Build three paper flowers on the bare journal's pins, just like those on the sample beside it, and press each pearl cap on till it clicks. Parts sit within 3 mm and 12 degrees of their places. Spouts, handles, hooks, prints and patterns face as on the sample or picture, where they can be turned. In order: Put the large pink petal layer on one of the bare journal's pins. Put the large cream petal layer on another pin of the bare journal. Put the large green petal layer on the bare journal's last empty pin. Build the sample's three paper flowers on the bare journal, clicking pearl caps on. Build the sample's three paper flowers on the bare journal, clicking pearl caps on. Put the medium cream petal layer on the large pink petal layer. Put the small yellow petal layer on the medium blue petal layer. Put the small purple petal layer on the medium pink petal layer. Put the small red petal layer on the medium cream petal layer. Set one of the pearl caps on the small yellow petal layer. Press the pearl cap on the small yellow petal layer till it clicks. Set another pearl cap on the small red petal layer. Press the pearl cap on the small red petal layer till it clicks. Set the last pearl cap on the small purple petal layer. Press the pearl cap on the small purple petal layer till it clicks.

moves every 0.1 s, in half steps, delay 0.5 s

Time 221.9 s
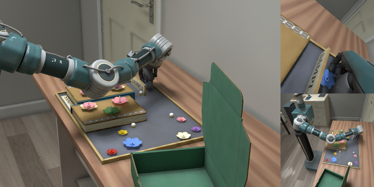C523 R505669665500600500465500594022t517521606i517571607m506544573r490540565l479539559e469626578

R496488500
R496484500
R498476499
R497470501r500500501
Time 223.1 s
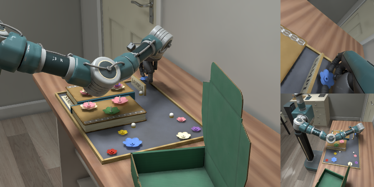C523 R505662665500600500465500594019t517523606i517571607m506544573r490540564l479539558e470624577

R484430462500514500500
R475430441500524500500
R466444422497530501500e512514407
R462460412497536503500
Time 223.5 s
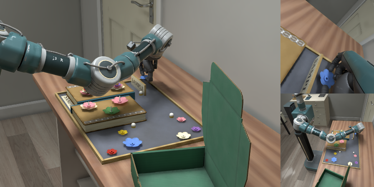C523 R505660665500600500465500594020t517523606i517572608m506544573r490540565l479539558e470623577

R460474406498536504500
R458488405498538504500
R458494405497538501500
R457500407497538501500
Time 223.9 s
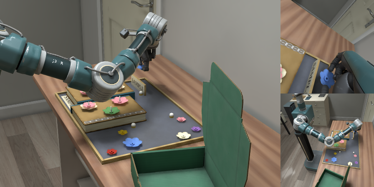C523 R502647656500600500478500597020t517523606i517572608m506544573r490540565l479539558e473624568

R458506405497536501500
R460512406498536504500
R460514406498538504500
R460518406497538503500
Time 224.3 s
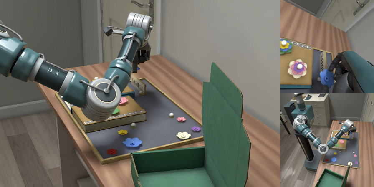C523 R494642636499600499504501600020t517523606i517572608m506544573r490540565l479539558e473628546

R460522406497536501500
R463524414497534501500
R468522427497530501500
R478518451497520501500
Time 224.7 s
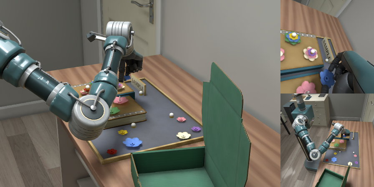C523 R486644616498600499530502595020t517523606i517572608m506544573r490540565l479539558e467632525

R486514472497510501500
R494508489500506500500
R497504497500502500500
hold
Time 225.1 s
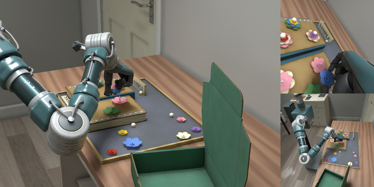C523 R479648598497600499553503585020t517523606i517572608m506544573r490540565l479539558e456631505

hold
hold
R495506502
R493514501
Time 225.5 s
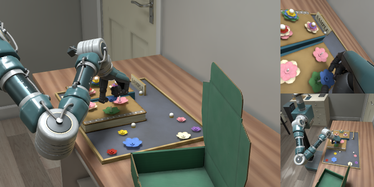C523 R477651592496600499560503580020t517523606i517572608m506544573r490540565l479539558e451628496

R493518501
R496516500
R499512502
R501508503
R499506502
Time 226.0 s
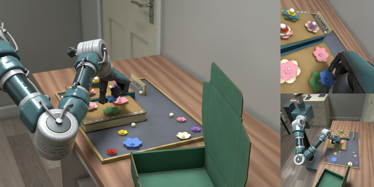C523 R477652592496600498560504580020t517523606i517572608m506544573r490540565l479539558e450628496

R497506501
R497506501
R497504501i500498500
R497502501i500499500m500500502r500500501l500500501
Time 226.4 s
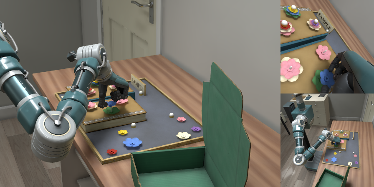C523 R477655592496600498560504580020t517523606i517572608m506544573r490540565l479539558e449629495

Ri500501500
Ri500501500m500500501r500500501
hold
hold
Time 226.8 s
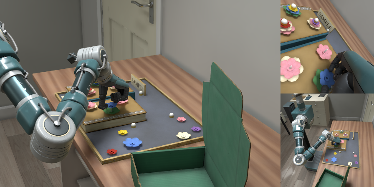C523 R477656592496600498560504580020t517523606i517572608m506544573r490540565l479539558e449629495

R497504501
R496508500
R496512500
R497514501t500498500i500502500
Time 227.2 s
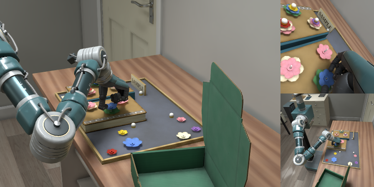C523 R477656592496600498560504580020t517523606i517572608m506544574r490540566l479539559e449630495

R497510501
R497506501
hold
Rt499498500i499501500
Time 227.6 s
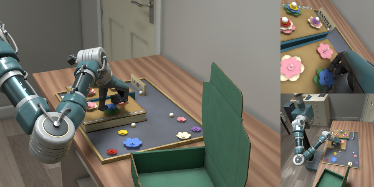C523 R477657592496600498560504580020t517523606i517572608m506544574r490540566l479539559e448630495

hold
Ri500501500
hold
hold
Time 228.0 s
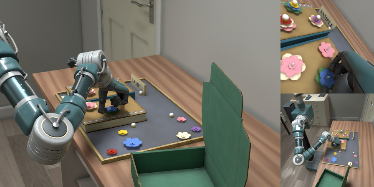C523 R476659592496600498560504580023t517521606i517574608m506544574r490540566l479539559e447630495

R497486503
R497470503t500499500i500501500
R499446502
R499428502
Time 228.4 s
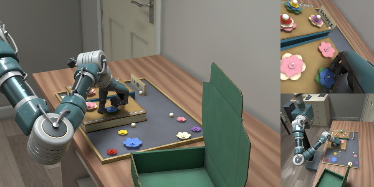C523 R476659592496600498560504580025t516519606i516575608m506544574r490540566l479539559e447630495

R497424501
R497434503
R497454501
R497474501
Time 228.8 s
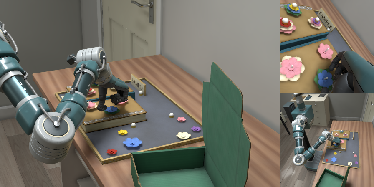C523 R476656592496600498560504580026t516519606i516575608m506544574r490540566l479539559e448630495

hold
hold
hold
hold
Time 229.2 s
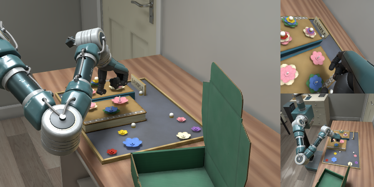C523 R476642592496600498560504580027t516518606i516576608m506544574r490540566l479539559e454626498

hold
R498502504
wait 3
B499501500
B495508500
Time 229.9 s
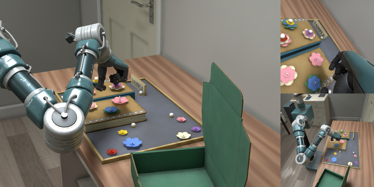C523 R476640592496600498560504580027t516518606i516576608m506544574r490540566l479539559e455625499

B487521501
B478535501
B473543502
B473543502
B478535501
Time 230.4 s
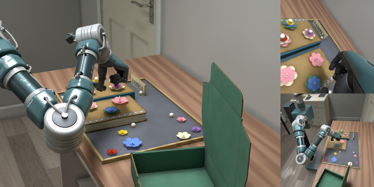C523 R477640592496600498560504580027t516518606i516576608m506544574r490540566l479539559e455625499

B487521500
R505502493
hold
hold
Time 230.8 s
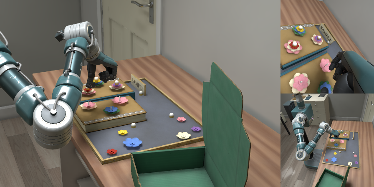C523 R465640600496600498559504580027t516518606i516576608m506544574r490540566l479539559e444626508

hold
hold
hold
hold
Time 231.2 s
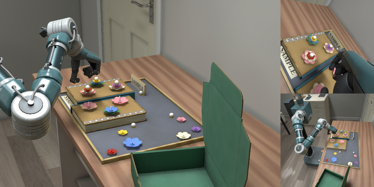C523 R454640608496600498559504580027t516518606i516576608m506544574r490540566l479539559e433625514

hold
R511500494500502500500
R529500484500504500500
R552504470498514499500
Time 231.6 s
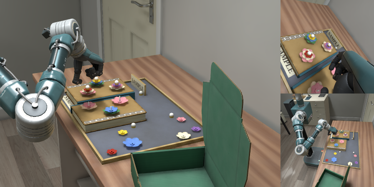C523 R456640607496600498559504581027t516518606i516576608m506544574r490540566l479539559e435625513

R567508462499524497500
R573512458497532497500
R573514458497534497500
R571516461497536497500
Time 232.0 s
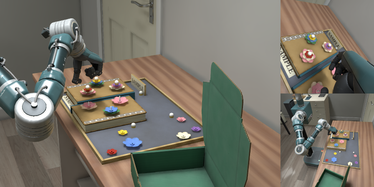C523 R456640606496600498559504580027t516518606i516576608m506544574r490540566l479539559e434625513

R568516464497538497500
R564518464496538498500
R561516465496538498500
R561518465495538496500
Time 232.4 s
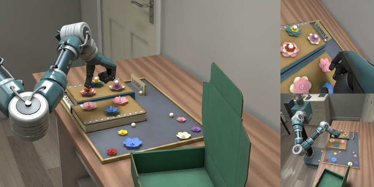C523 R469642599496600498571504571027t516518606i516576608m506544574r490540566l479539559e432623509

R560518467495538496500
R558520466497538497500
R558520466497538497500
R560522467495538496500
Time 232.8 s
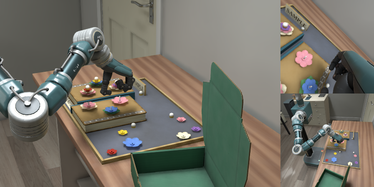C523 R484645591497600497587504550027t516518606i516576608m506544574r490540566l479539559e432623509

R563522466494538498500
R564524464496538498500
R566526463497536497500
R570530461497536497500
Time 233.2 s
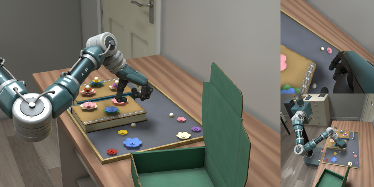C523 R497649584497600495597504525027t516518606i516576608m506544574r490540566l479539559e434625513

R575534458495536496500
R572536459497530497500
R564534464497522497500
R544524473499512497500
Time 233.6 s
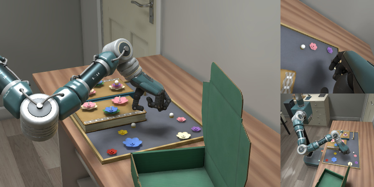C523 R511654577497600493600503498027t516518606i516576608m506544574r490540566l479539559e437628518

R526512485
R509504493
R503500499
R500500500498500499500
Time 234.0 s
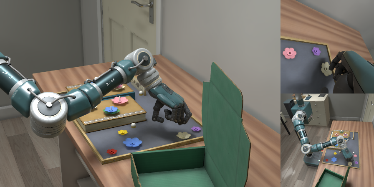C523 R526661569497600492596501474027t516518606i516576608m506544574r490540566l479539559e441630526

hold
hold
hold
hold
